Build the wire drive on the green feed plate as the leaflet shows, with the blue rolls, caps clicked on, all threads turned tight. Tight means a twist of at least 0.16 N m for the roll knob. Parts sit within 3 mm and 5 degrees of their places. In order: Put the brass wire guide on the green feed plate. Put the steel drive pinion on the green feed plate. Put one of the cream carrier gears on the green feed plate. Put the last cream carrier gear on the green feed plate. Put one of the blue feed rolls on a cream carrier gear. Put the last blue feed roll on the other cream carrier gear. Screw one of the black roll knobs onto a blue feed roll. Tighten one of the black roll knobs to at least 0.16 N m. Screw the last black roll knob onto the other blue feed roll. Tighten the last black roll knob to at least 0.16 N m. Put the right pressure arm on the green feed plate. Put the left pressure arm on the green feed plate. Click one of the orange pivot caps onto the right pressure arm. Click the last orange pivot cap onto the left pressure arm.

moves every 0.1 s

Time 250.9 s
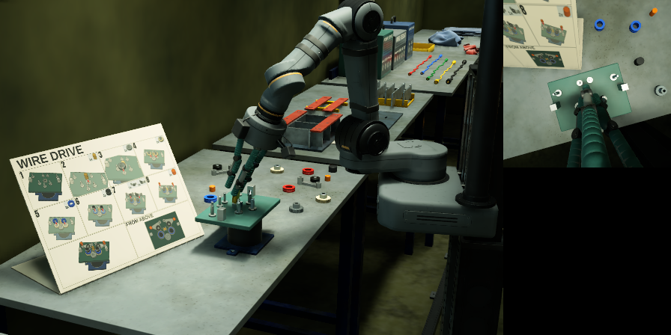C518 R496634647462591517497480598019e567537661

R500502500500499500500
R501502500500495500500
R501501501500493500500
R500501501500492499500
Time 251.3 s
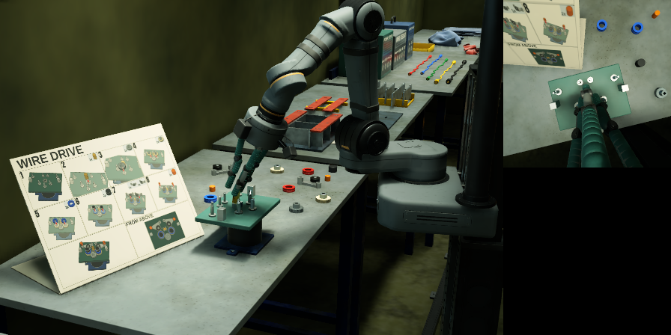C518 R496634647461591515492480598019e568537662

R498502501500494499500
hold
R497501500501501500500
R498501499501505500500
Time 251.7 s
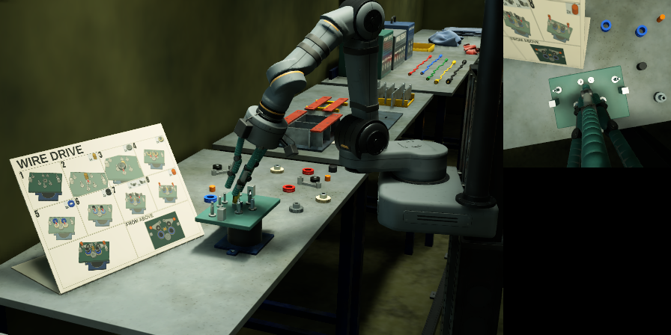C518 R496634647461591514487480597019e568537663

R500501499500507500500
R501501499500508501500
R502501500500506500500
R501501502
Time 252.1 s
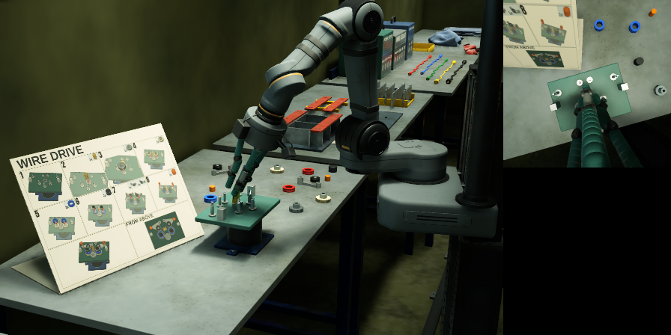C518 R496634646462591518497480598019e567537660

R500502502499499500500
R499503501500496500500
R498504500500495500500
hold
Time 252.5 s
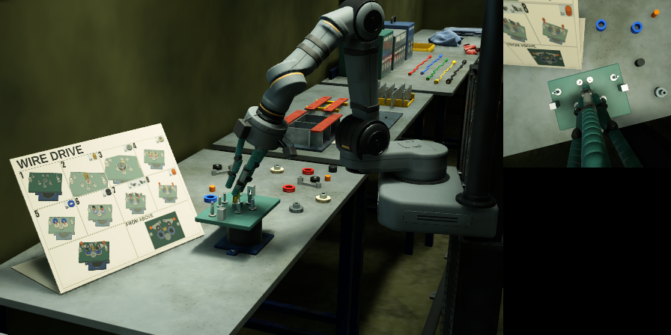C518 R496634647461591516493480598019e567537662

R498505500
hold
R499501500
hold
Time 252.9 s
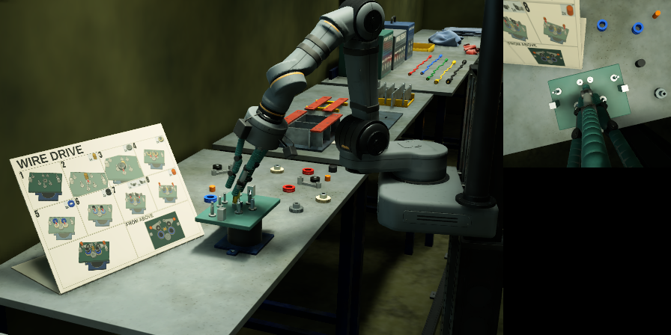C518 R496634647461591515492480598019e568537662

hold
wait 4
R499502500
R499503500
hold
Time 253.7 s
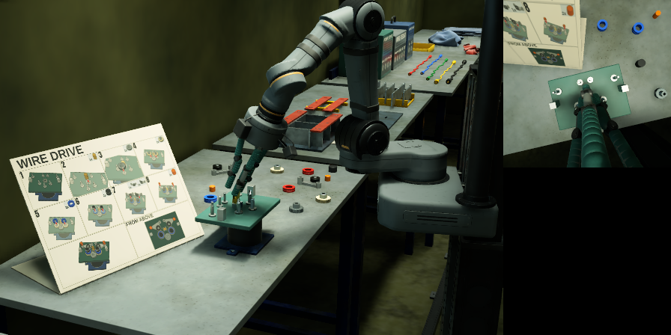C518 R496634647461591515492480598019e567537662

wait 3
R499502501
hold
R500503500
R500503499
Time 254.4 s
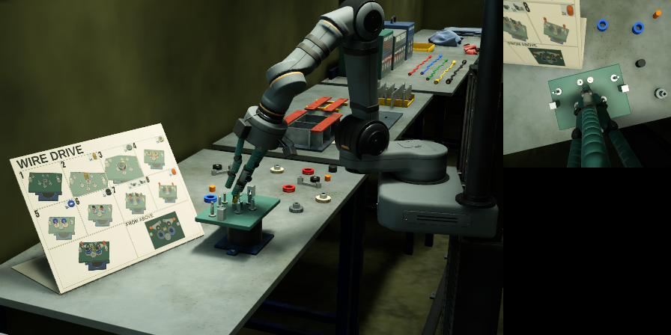C518 R496634647461591515492481598019e568537662

hold
R499503499
R498502499
hold
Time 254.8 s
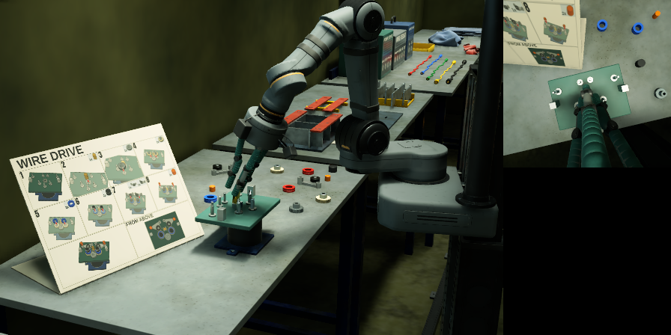C518 R496634646461591516492480598019e567537662

R497503500
hold
R498503501
R497502502
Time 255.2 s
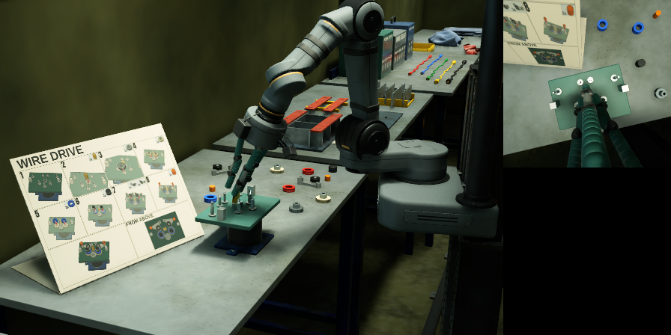C518 R496634646462591515492480598019e567537662

hold
R499503502
R501503502
R502503502
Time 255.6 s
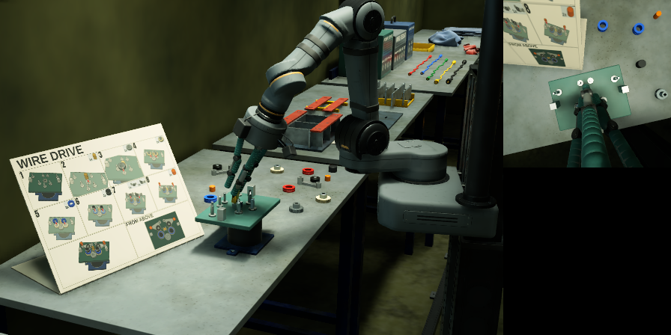C518 R495634647461591515492481598019e568537662

R503503501
R504503500
hold
R503503500
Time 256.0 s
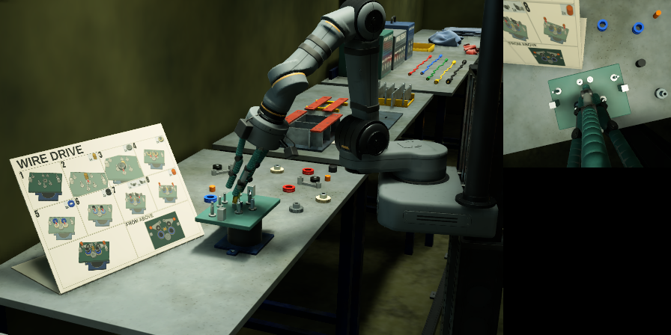C518 R496635647460591515492481598020e568537662

R500502501
R499503501
R499503501
hold
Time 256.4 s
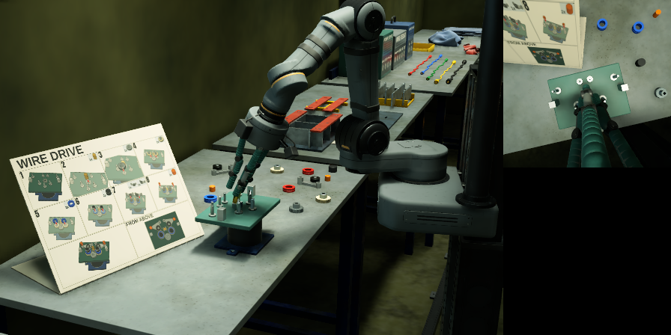C518 R496635646461591515492481598019e568537662

hold
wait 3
R500503500
R499503500
R498503500
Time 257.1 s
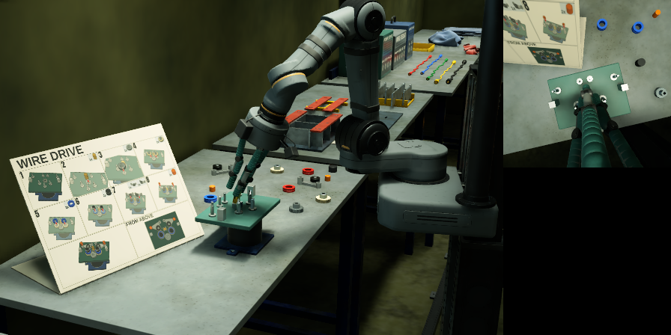C518 R496635646461591515492480598019e568537662

R497502500
R496502499
R496503498
R496503499
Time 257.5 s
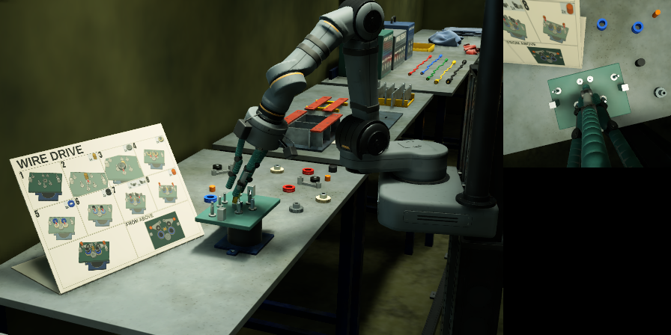C518 R496635646462591516492480598019e567537661

R495502499
R493502498
R493502499
R494503499
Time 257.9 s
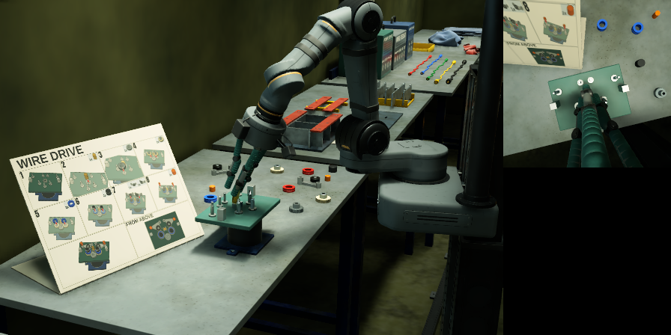C518 R495635646462591516492480598020e566537661

R495503499
R496502499
R497502499
R498502500
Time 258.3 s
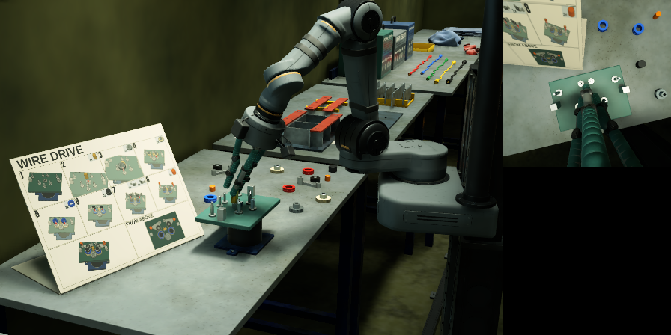C518 R495635647462591516492480598020e566537661

R499502500
R500502501
R501503502
R502503502
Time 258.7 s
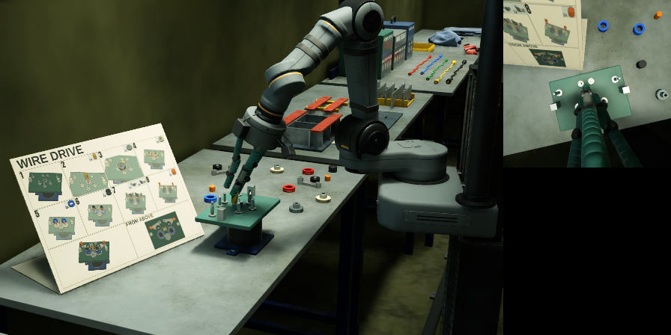C518 R495635647461591515492481598019e567537662

R502502503
R503503503
R503503502
R504503502
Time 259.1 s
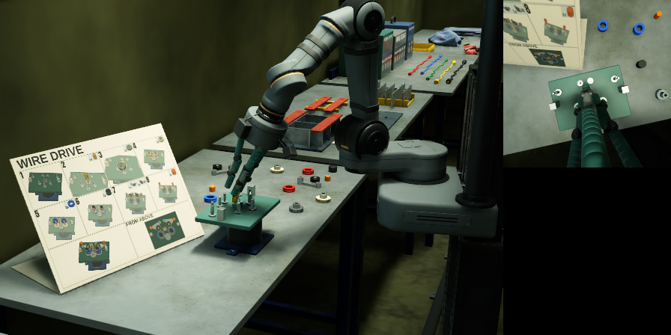C518 R495635647460591514492481598019e568537663

R504503503
R505503503
hold
R504504504
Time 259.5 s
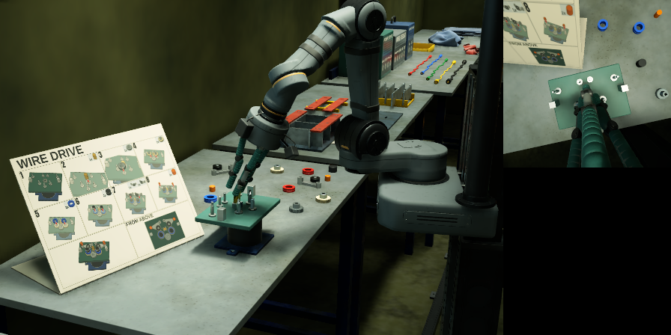C518 R496635647460591514492481598019e569537663

R503504504
R503504503
hold
R503503502
hold
